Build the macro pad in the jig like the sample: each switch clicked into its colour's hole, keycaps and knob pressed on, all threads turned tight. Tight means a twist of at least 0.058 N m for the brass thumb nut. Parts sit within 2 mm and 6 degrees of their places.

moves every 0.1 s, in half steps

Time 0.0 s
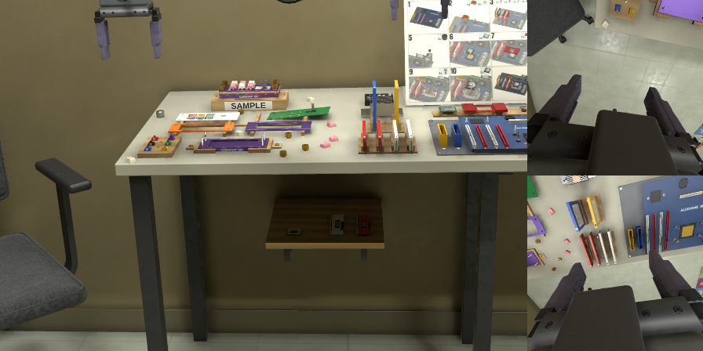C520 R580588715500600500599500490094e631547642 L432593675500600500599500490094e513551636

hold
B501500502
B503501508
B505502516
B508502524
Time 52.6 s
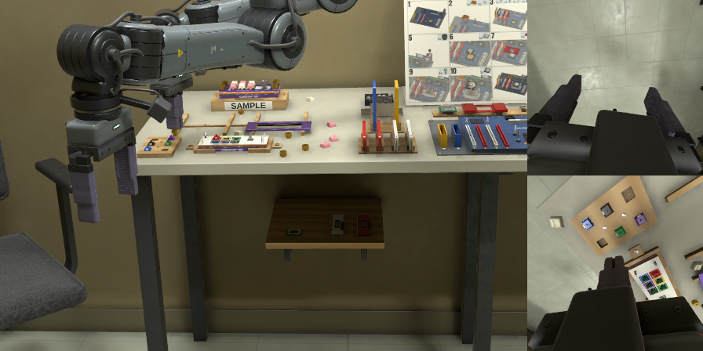C520 R449639704500600500554500584003e537571718 L442614532500600500537500593094e500571599

R565500521500590500500
R563500521500590500500
R562500519500588500500
R560502519502578500500
R554506519502566500500
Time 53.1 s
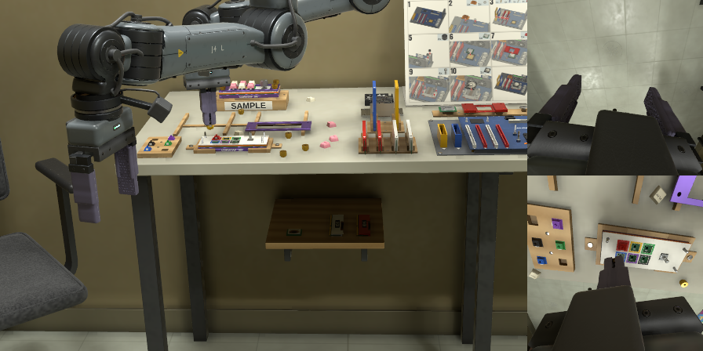C520 R467639709500600500599500516003e553572720 L442614532500600500537500593094e500571599

R541512513500546500500
R528516507500528500500
R513510504500514500500
R502504502
hold
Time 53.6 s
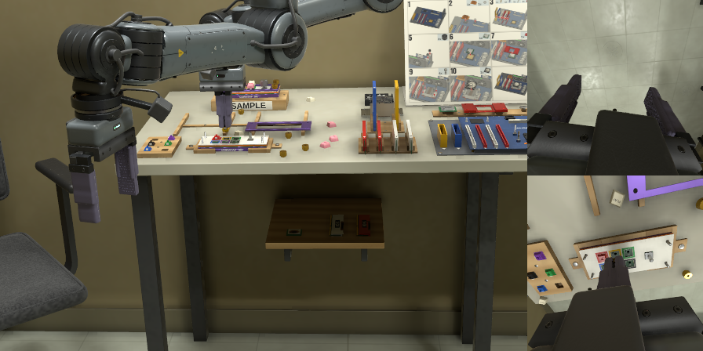C520 R473642711500600500599500490003e559572718 L442614532500600500537500593094e500571599

hold
R500508500
R500518500
R500518498
R500516498
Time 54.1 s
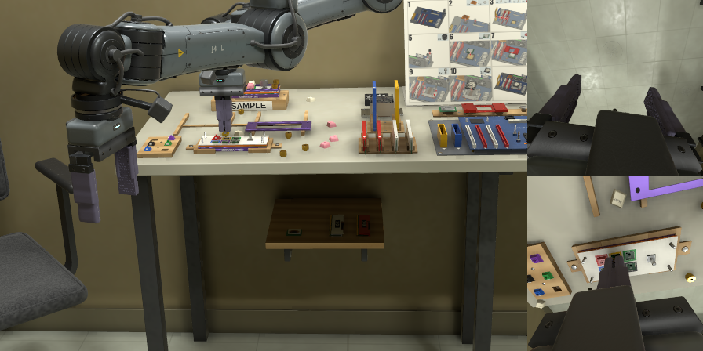C520 R473644711500600500600500490003e558571715 L442614532500600500537500593094e500571599

R500512500
R500506500
R500502502
R501502504
R503502504
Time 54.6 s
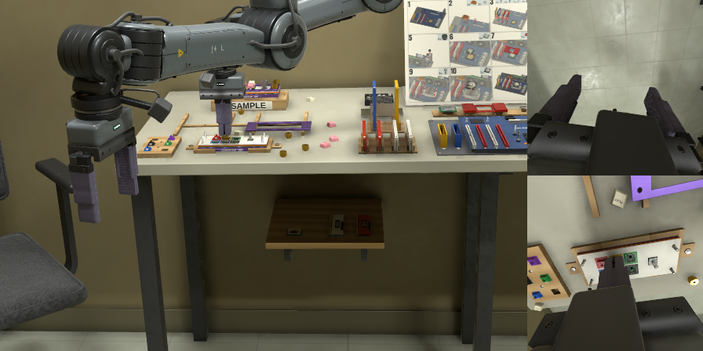C520 R473646711499600500600500490003e558571714 L442614532500600500537500593094e500571599

R504502501
R504502499
R501502496
R500504498
R498506500
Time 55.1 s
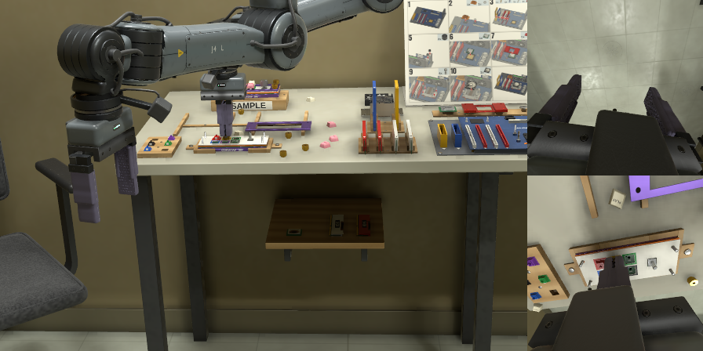C520 R474647711500600500600500490003e558571714 L442614532500600500537500593094e500571599

R500508502
R502508502
R506512501502502500500
R506516501
hold
